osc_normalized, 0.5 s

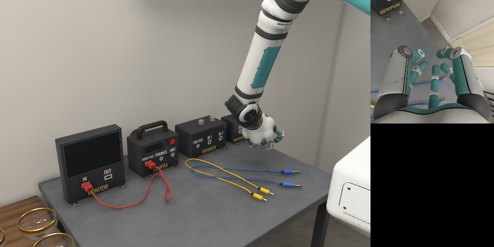R 571 -321 89, 8 -73 -68, -98 6 -18, 33, tips 0 -31 147, 27 -9 146, 16 23 147, 0 14 146, -13 -9 145. Base. Camera 34 603 573, 66 -65 -38, -70 -71 1

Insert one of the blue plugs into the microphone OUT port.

[-0.162, 0.136, -0.014, 0.013, -0.034, -0.643, 0.59, 0.000, 0.000, 0.000, 0.000, 0.000, 0.000, 0.000, 0.000, 0.000, 0.000, 0.000, 0.000, 0.000, 0.000, 0.000, 0.000, 0.000, 0.000]
